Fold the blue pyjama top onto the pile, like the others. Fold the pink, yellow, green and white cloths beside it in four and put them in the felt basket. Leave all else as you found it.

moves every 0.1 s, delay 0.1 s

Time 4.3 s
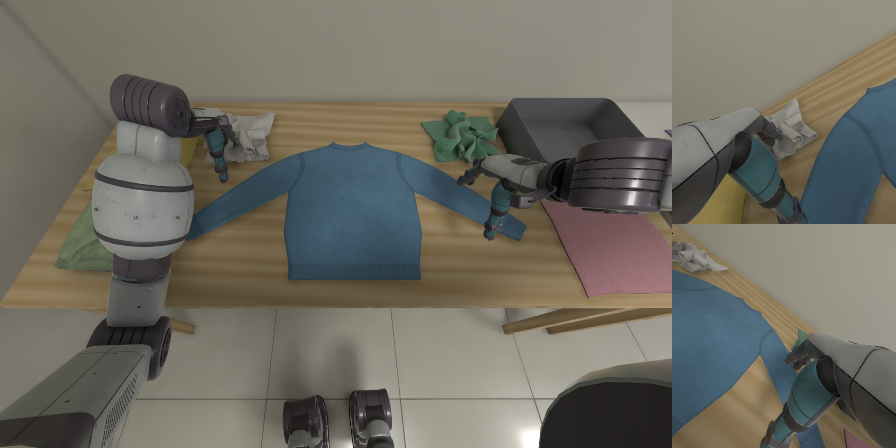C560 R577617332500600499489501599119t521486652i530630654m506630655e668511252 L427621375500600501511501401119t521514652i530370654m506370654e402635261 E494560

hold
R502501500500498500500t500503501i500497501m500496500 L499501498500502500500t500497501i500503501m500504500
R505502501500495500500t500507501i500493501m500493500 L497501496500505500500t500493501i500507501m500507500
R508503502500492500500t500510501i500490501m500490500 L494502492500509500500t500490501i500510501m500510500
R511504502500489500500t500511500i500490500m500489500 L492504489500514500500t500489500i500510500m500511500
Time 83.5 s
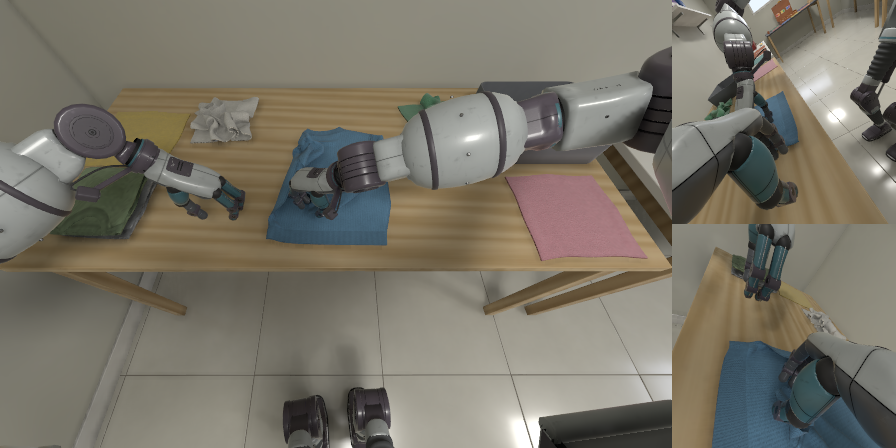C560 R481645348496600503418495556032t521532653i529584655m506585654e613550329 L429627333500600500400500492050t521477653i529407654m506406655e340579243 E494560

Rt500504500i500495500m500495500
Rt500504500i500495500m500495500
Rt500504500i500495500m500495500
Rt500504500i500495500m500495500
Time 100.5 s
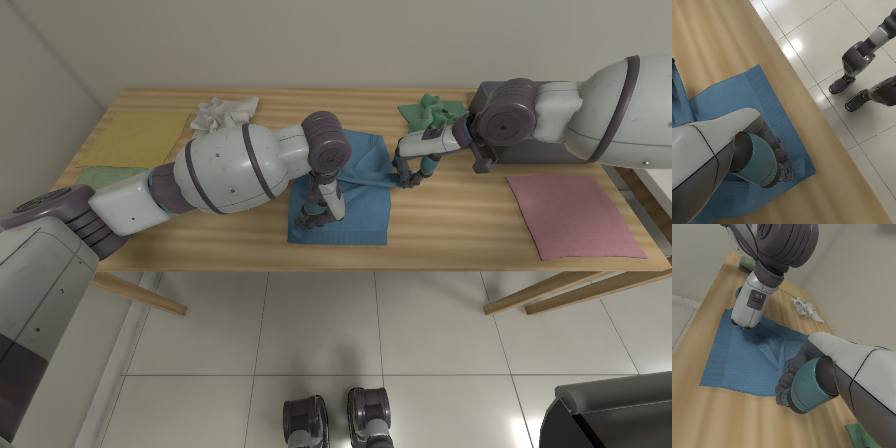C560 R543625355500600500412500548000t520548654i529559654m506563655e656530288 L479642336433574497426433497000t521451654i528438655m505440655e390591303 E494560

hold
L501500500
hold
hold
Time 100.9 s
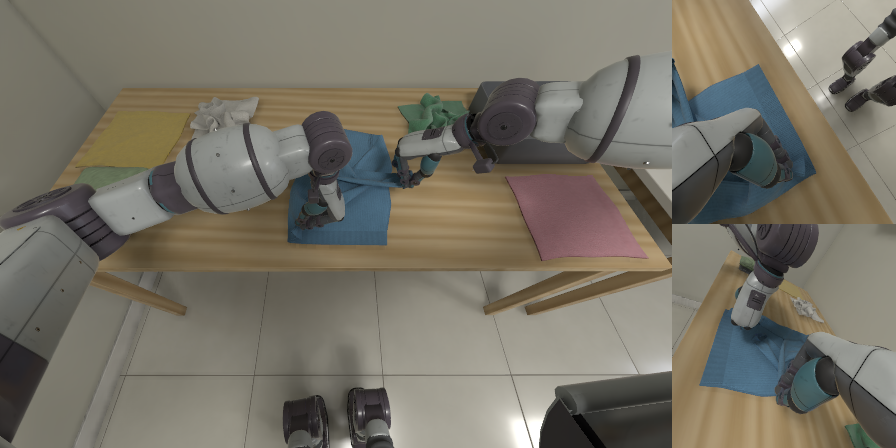C560 R543625355500600500412500548000t520548654i529559654m506563655e656530288 L479642336433574497426433497000t521451654i528438655m505440655e391591303 E494560

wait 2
Li500519492
L501499500t503475490i500514494m501504497
L502499500t501496496i501494500m500488500
L503498501t501515499i500479501m500472503
L504498501t501522500i501476500m501478501e502495504
L504498500t500524501i500480500m501486499e501490506
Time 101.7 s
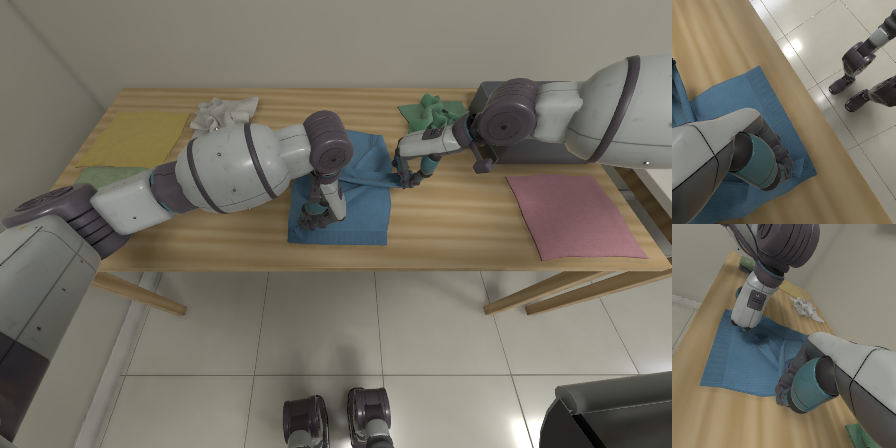C560 R543625355500600500412500548000t520548654i529559654m506563655e656530288 L480642336433574497426433497000t522450652i530432655m505428655e391591304 E494560

L503498500t499512500i500490499m501494498e500488507
L503497501m500494499e500489506
L503498501i500499500m500497500e501493504
L504498501m500498500
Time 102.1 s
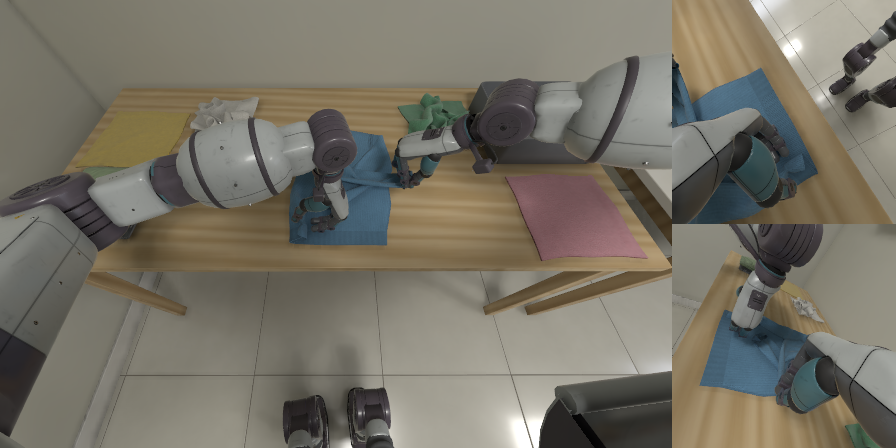C560 R543625355500600499412501548000t520548654i529559654m506563655e656530288 L481641336433574497426433497039t521472653i530412654m506413654e392587306 E494560

L503499500m499500500
hold
L500499500m500501500
hold
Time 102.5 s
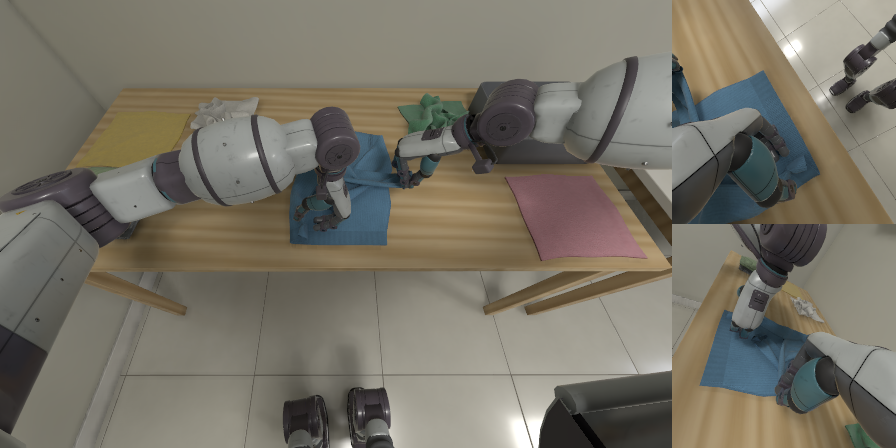C560 R543625355500600500412500548000t520548654i529559654m506563655e656530288 L482640336433574497426433497041t521473653i530412655m505411654e392586307 E494560

hold
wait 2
L506491501500500497500
L512481501501500493500
L511472502501499489500
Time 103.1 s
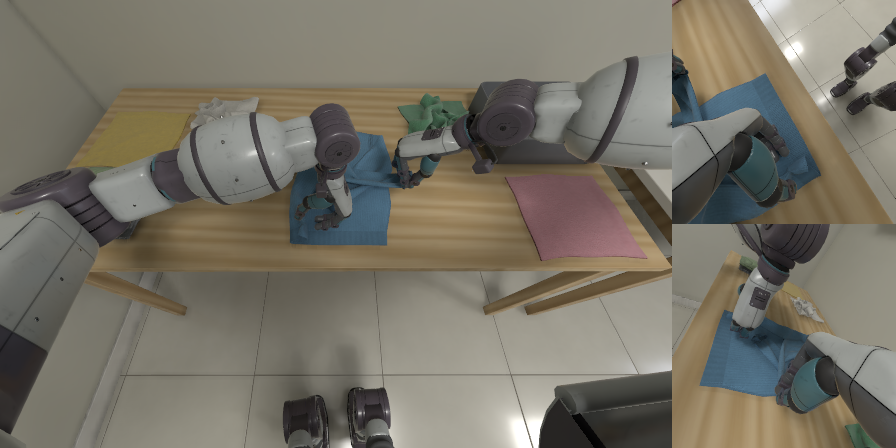C560 R543625355500600500412500548000t520548654i529559654m506563655e656530288 L484638337435576497424435497040t521473653i530412655m506412654e393586307 E494560

L503470501501499487500
L489471503501498485500
L476475505501498484500
L465478507502497485500
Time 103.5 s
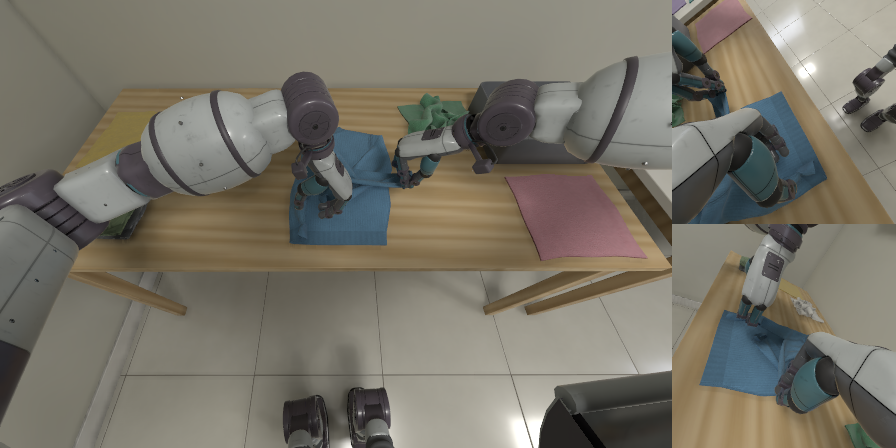C560 R543625355500600500412500548000t520548654i529559654m506563655e656530288 L484626338452588498413452494040t521473653i530412655m506412654e385584304 E494560

L460482508502497485500
L459488508501496486500
L459494509501495488500e459493460
L460498509502494490500
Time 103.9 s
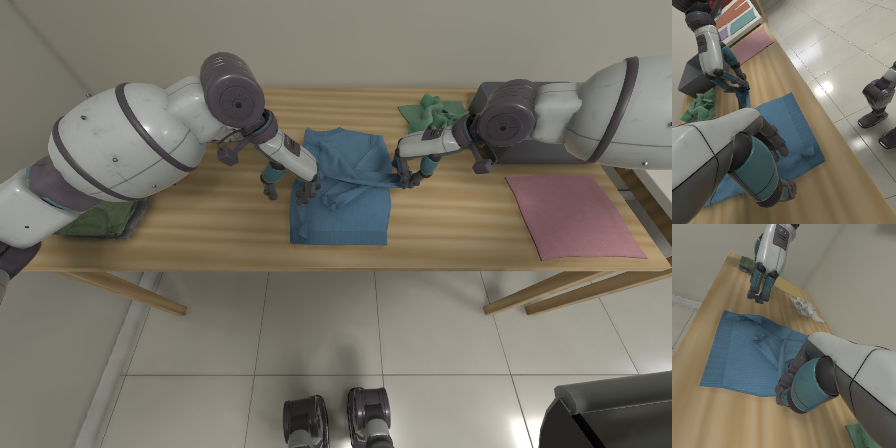C560 R543625355500600500412500548000t520548654i529559654m506563655e656531288 L469619341472596498405472488040t521473653i530412655m506412654e367582288 E494560

L460499509502493493500
L459500508501492494500
L458500508501492494500
L457501508501492494500
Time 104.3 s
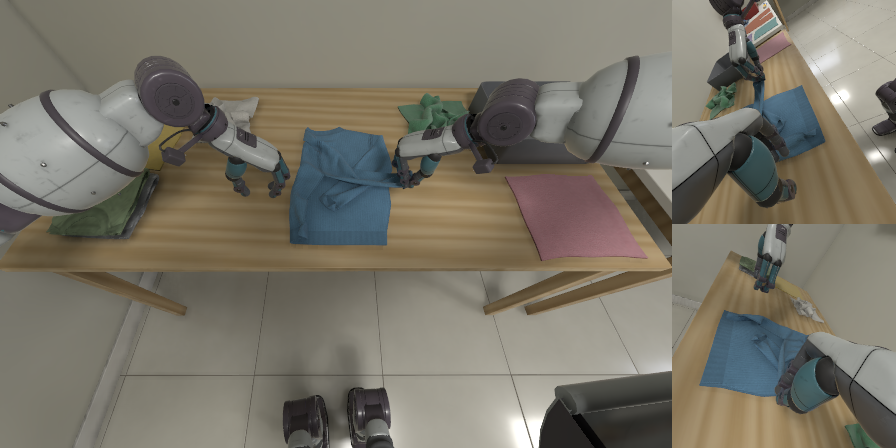C560 R543625355500600500412500548000t520548654i529559654m506563655e656530288 L452619345483598498404483477040t521473653i530412655m506412654e353579272 E494560

L456501509501492495500
L455501510501492495500
L453502510502492494500e481485468
L452502510502492494500
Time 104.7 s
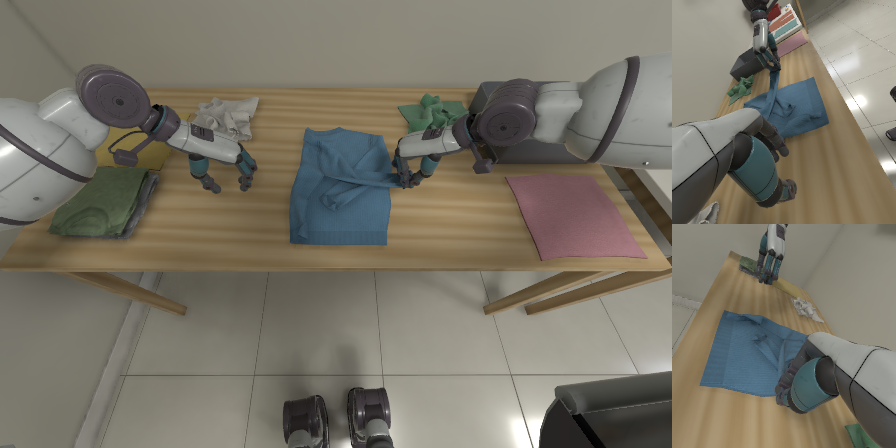C560 R543625355500600500412500548000t520548654i529559654m506563655e656530288 L434619349491600498406491466040t521473653i530412655m506412654e344575258 E494560

L452502509501492494500
L460502507501494496500
L470502505501496497500
L485501503
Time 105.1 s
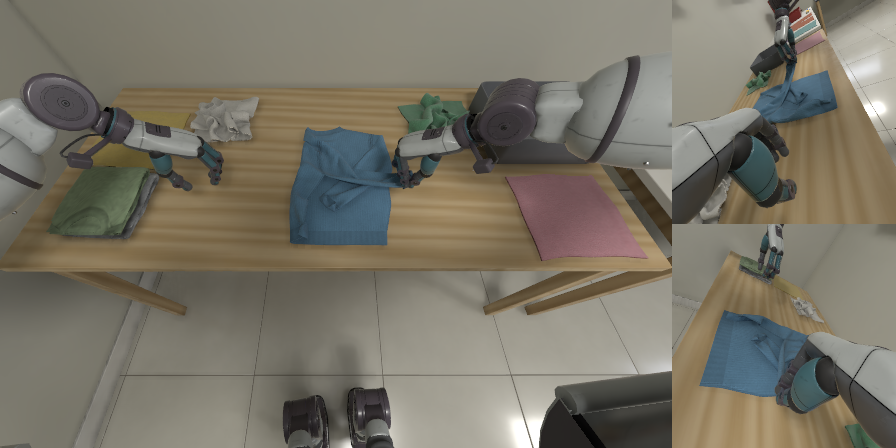C560 R543625355500600500412500548000t520548654i529559654m506563655e657530288 L416620352499600500410499457040t521473653i530412655m506412654e338570246 E494560

L495500501500499500500
hold
hold
R495495499
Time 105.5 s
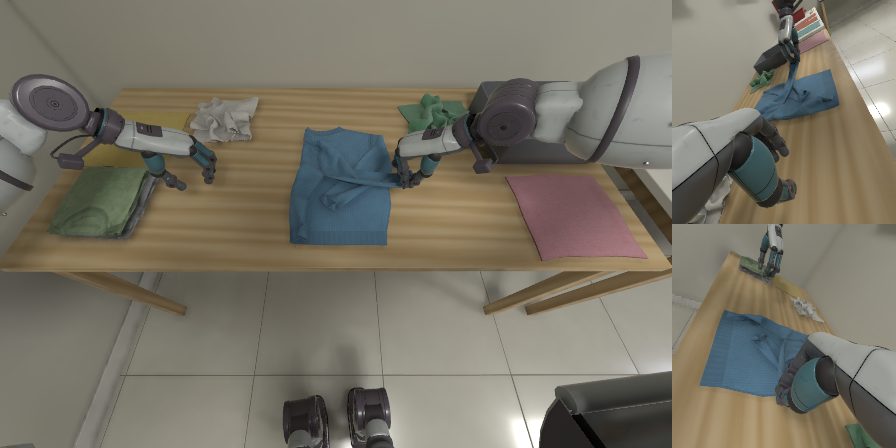C560 R543625355500600500412500548000t520548654i529559654m506563655e656530288 L413620352500600500411500455040t521473653i530412655m506412654e337569244 E494560

R490490497
R484484495
R480481494
R476480494
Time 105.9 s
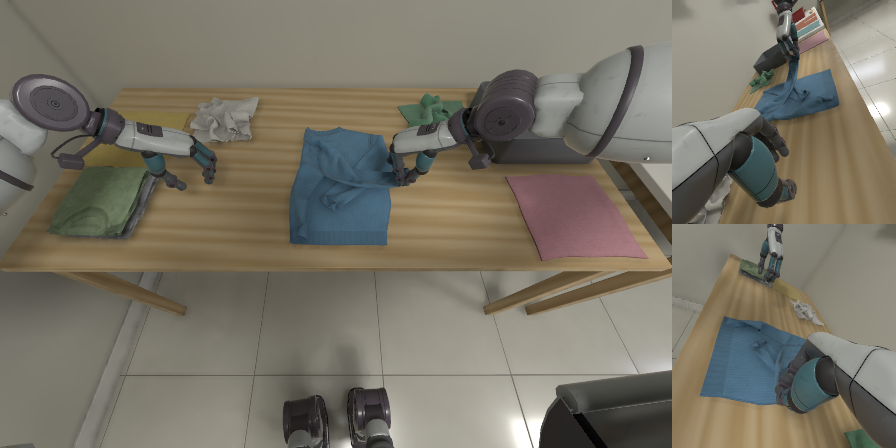C560 R538620354500600500412500548000t520548654i529559654m506563655e656529289 L413620352500600500410500455040t521473653i530412655m506412654e337569244 E494560

R476482493e491491513
R476485493e490490514
R476488492e490493514
R476493491e489497515
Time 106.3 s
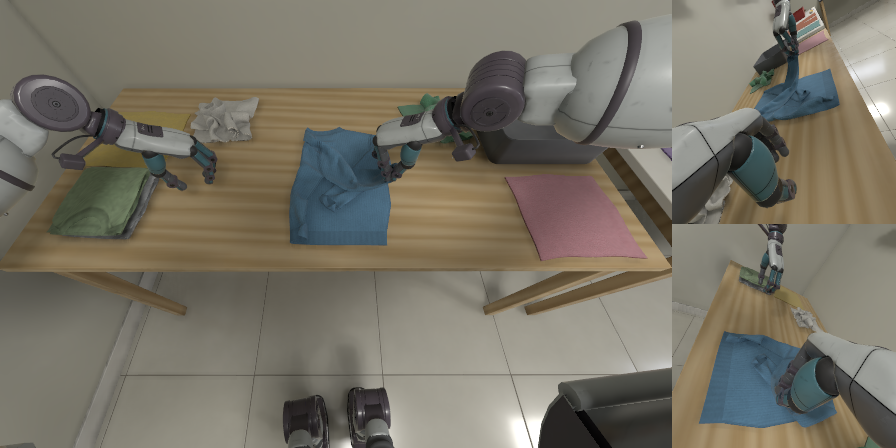C560 R528613351501600500412501548000t520548654i529559654m506563655e652526295 L413620353500600500410500455040t521473653i530412655m506412654e337569244 E494560

R475495492500499501500e488497516
R475499491e485496518
R474500490
R473500489500499500500
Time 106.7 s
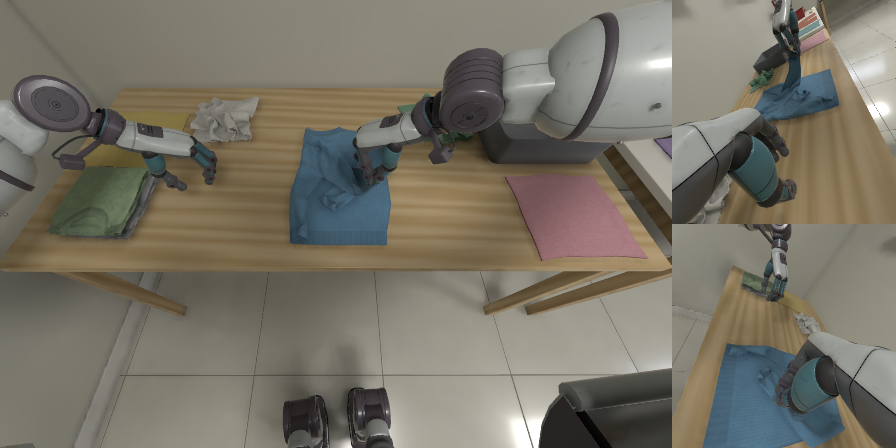C560 R517611347500600500412500547000t520548654i529559654m506563655e646524302 L413620352500600500410500455040t521473653i530412655m506412654e337569244 E494560

R473501489500498500500
R473502488
R473502488500499501500
R473503488500499501500e481501519
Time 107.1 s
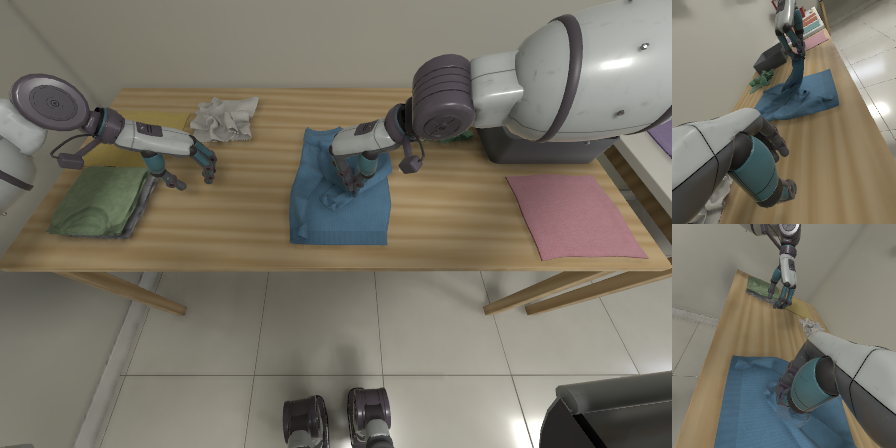C560 R506612342500600500411500546000t520548654i529559654m506563655e639524310 L413620352500600500410500455040t521473653i530412655m506412654e337569244 E494560

R473503488500498500500
R473502487
R474503487500499500500
R476504488500499501500
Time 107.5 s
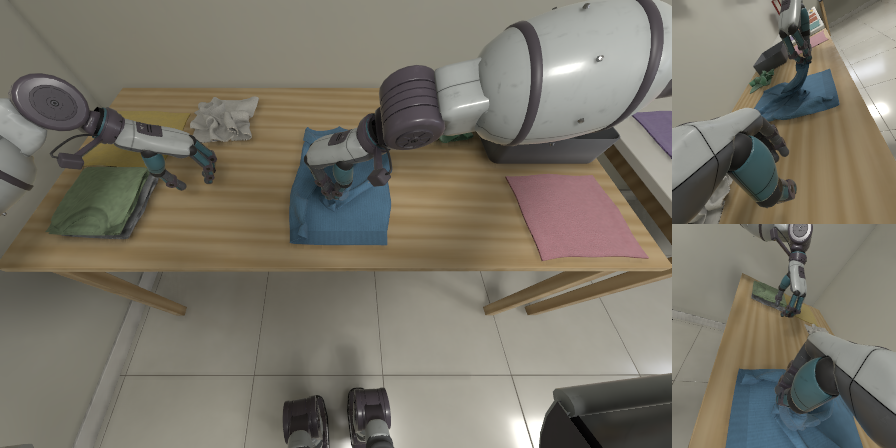C560 R495613336500600499410501544000t520548654i529559654m506563655e630525318 L413620352500600500410500455040t521473653i530412655m506412654e337569244 E494560

R476505488501499501500
R476509487500499500500e477508517
R474512486500498500500e473509518
R474516487e474514517
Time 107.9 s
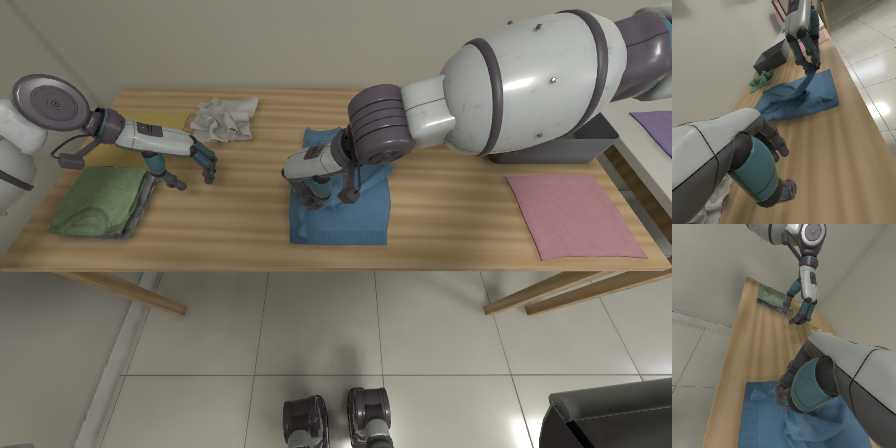C560 R484616331500600499409500542000t520548654i529559654m506563655e620529326 L413620353500600500410500455040t521473653i530412655m506412654e337569244 E494560

R476519486
R479520487500499501500
R484521489501498500500
R491521491502499500500
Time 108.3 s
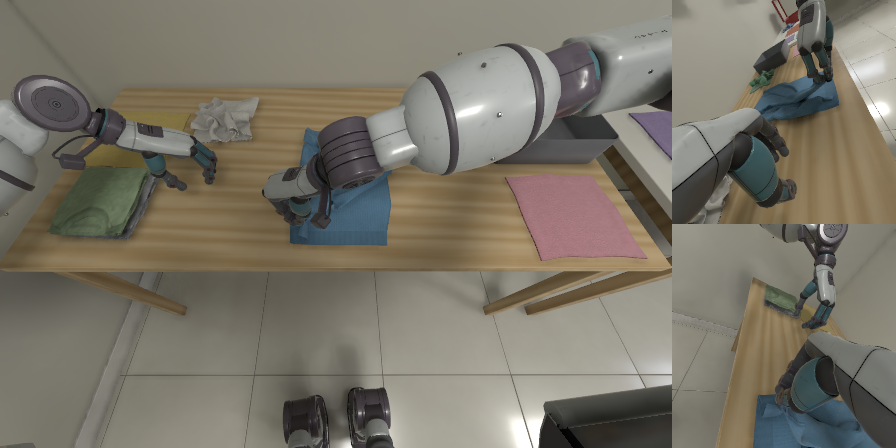C560 R474624326500600499409500541000t520548654i529559654m506563655e610537332 L413620353500600500410500455040t521473653i530412655m506412654e337569244 E494560

R497521493503499501500e495520501
R504522495506500501500e503522497
R510521496509500501500
R515519497510500501500
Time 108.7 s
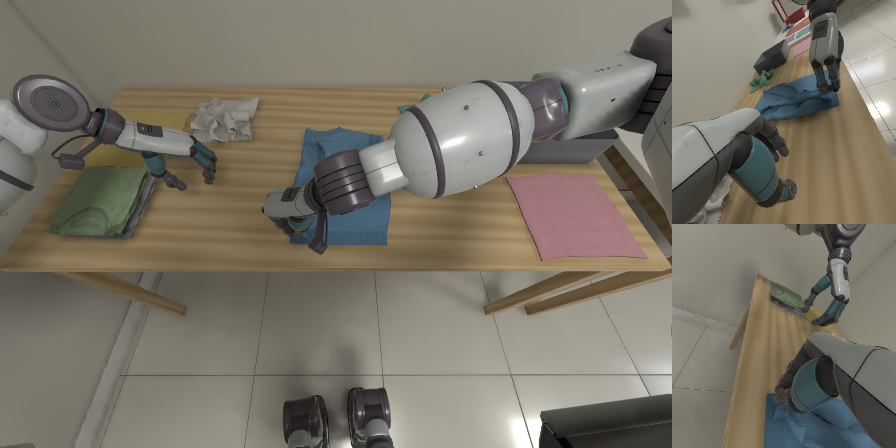C560 R474633323499600506408497540000t520548654i529559654m506563655e607545333 L413620352500600500410500455040t521473653i530412655m506412654e337569244 E494560

R519517499510500501500
R518512500508500501500
R515507501506500501500
R509504502
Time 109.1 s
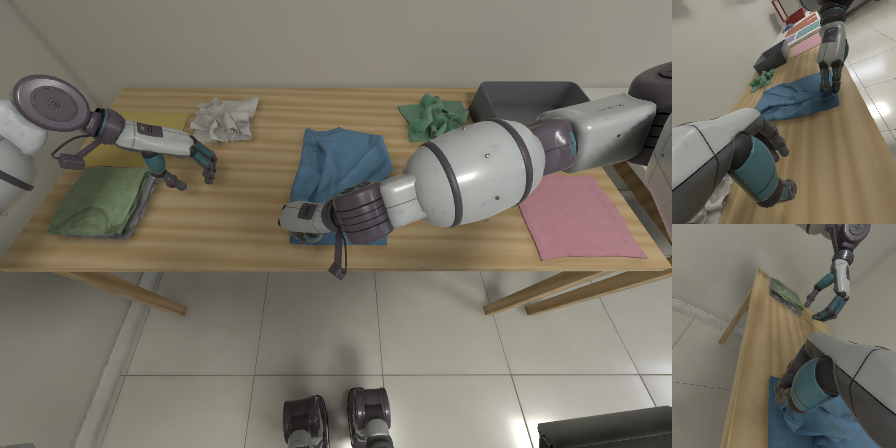C560 R481639324498598519408490539000t520548654i529559654m506563655e614555328 L413620352500600500410500455040t521473653i530412655m506412654e337569244 E494560

hold
hold
hold
hold
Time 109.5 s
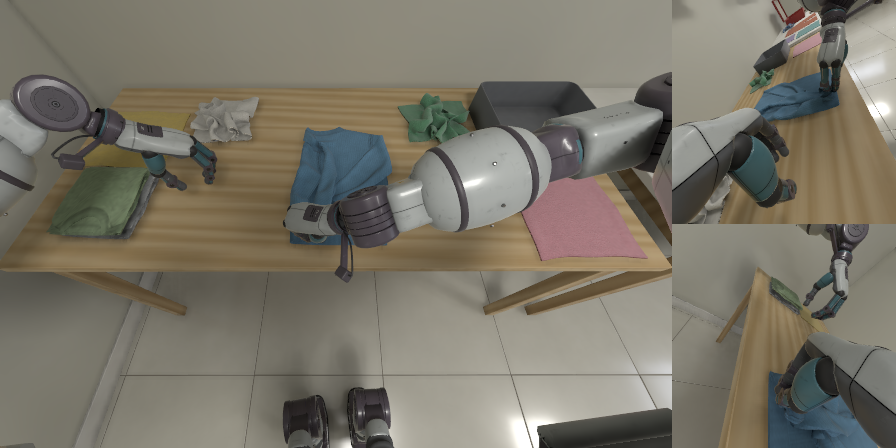C560 R482640324497598520408489539000t520548654i529559654m506563655e617556326 L413620352500600500410500455040t521473653i530412655m506412654e337569244 E494560

hold
R500502504498500499500e499494503
R501504507496500499500e498489504
R501505509495500499500
R501505509496500500500
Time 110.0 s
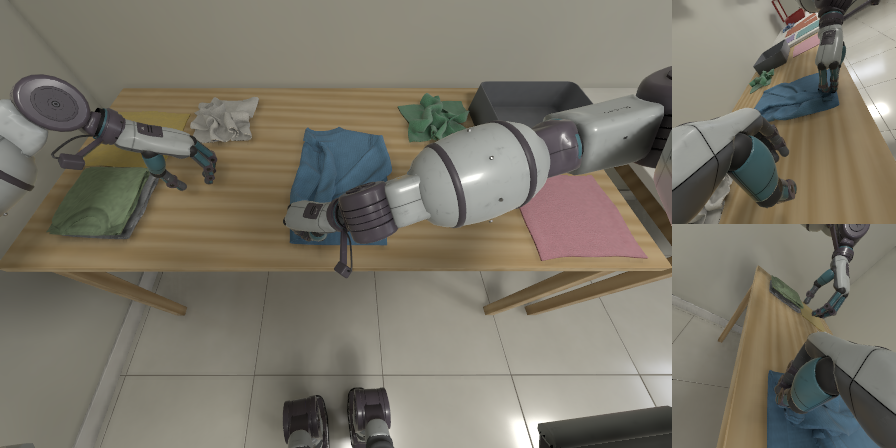C560 R483641325498598518408491539000t520548654i529559654m506563655e616554327 L413620352500600500410500455040t521473653i530412655m506412654e337569244 E494560

R500503505497500500500
hold
R500500500
hold
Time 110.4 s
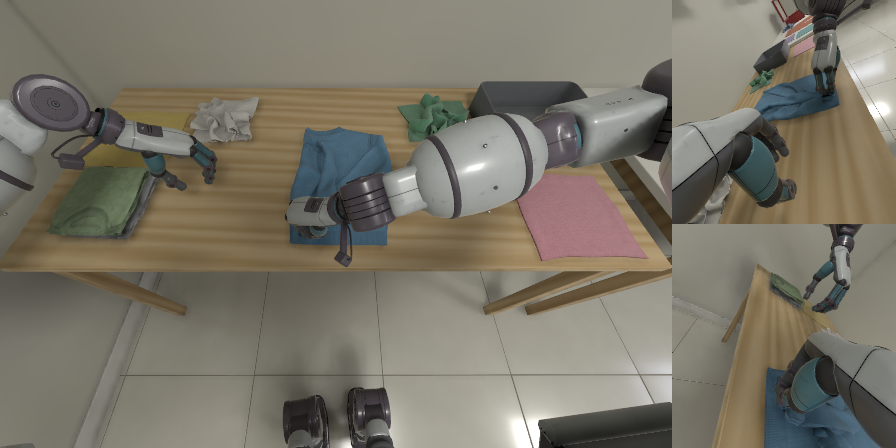C560 R483642327499599513408493539000t520548654i529559654m506563655e616552327 L413620352500600500410500455040t521473653i530412655m506412654e337569244 E494560

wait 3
Ri500483493
Rt504523491i500494498m500497497
Rt502499498i501512502m499512500
Rt502482499i501526501m500523500
Rt502479501i501527500m500520500
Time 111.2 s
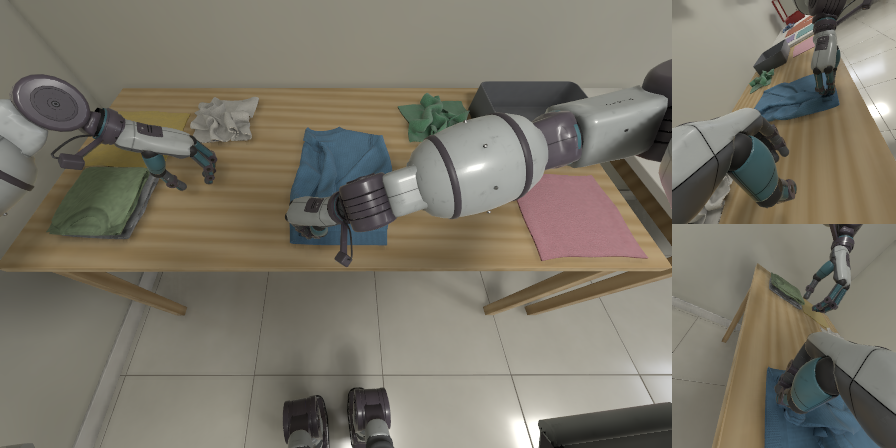C560 R483642327499599513408493539000t520550653i529562655m506566654e616552327 L413620352500600500410500455040t521473653i530412655m506412654e337569244 E494560

Rt500478501m500515500
Ri500510500m500509500
Rt500495500
Rm500503500
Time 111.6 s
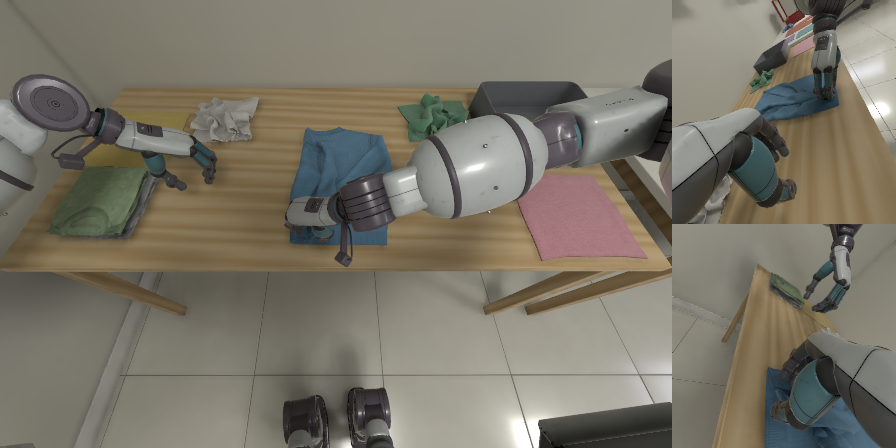C560 R483642327499599513408493539041t521527653i530589655m506588654e616552327 L413620352500600500410500455040t521473653i530412655m506412654e337569244 E494560

hold
hold
R500499499
R501498499
hold
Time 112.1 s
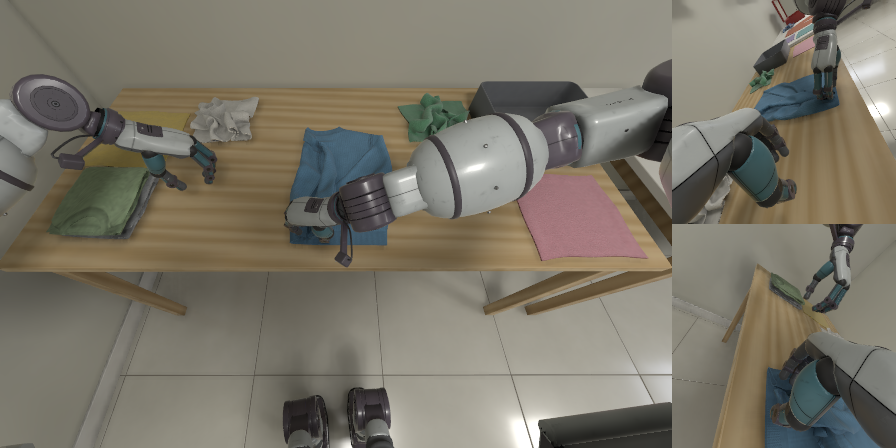C560 R483642327499599513408493539044t521526654i530590655m506591654e616552327 L413620352500600500410500455040t521473653i530412655m506412654e337569244 E494560

R501499499
R500499499
R500498499
hold
